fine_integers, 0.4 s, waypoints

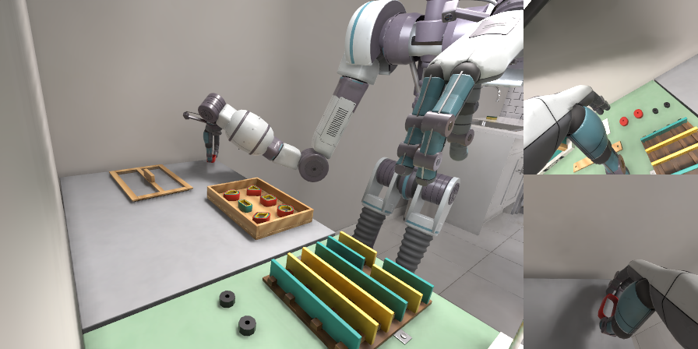R 378 -662 50, 0 0 -100, -65 -76 0, 49, tips 22 24 153, 34 92 155, 9 93 155. L 598 279 333, 0 0 -100, -100 0 0, 119, tips 22 14 152, 30 -130 154, 6 -130 154. Base. Camera 991 404 416, -61 -72 -34, -78 63 7
37844,-66194,4984,29445,-10862,21,4859,2176,2351,15318,3396,9231,15471,905,9268,15462,59811,27945,33298,-22217,22211,-2,11900,2153,1365,15191,2990,-12962,15359,580,-13013,15448,0,0,0

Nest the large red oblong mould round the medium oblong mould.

38010,-64398,7984,30690,-6440,-1,3456,2240,3129,15221,3315,8807,15446,903,8857,15387,59785,27955,33263,-22219,22213,0,11900,2153,1365,15191,2990,-12962,15359,580,-13013,15448,-37,-35,-3
